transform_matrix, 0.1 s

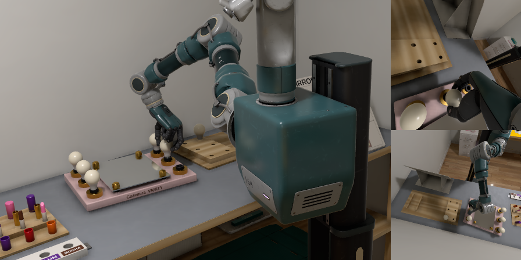R 92 -676 96, 19 -16 -97, -73 64 -25, 36, tips 15 19 124, 24 70 125, 6 71 125, -10 43 56, -22 42 51. Base. Camera 510 845 677, -31 -90 -32, -94 34 -7
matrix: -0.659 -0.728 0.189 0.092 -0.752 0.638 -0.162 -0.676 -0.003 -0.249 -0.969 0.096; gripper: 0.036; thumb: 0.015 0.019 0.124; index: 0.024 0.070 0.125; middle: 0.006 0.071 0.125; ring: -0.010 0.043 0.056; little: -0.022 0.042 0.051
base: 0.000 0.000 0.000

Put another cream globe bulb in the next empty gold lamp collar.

matrix: -0.790 -0.593 0.155 0.093 -0.613 0.766 -0.194 -0.675 -0.003 -0.248 -0.969 0.094; gripper: 0.021; thumb: 0.016 0.041 0.119; index: 0.023 0.061 0.123; middle: 0.006 0.061 0.122; ring: -0.011 0.042 0.056
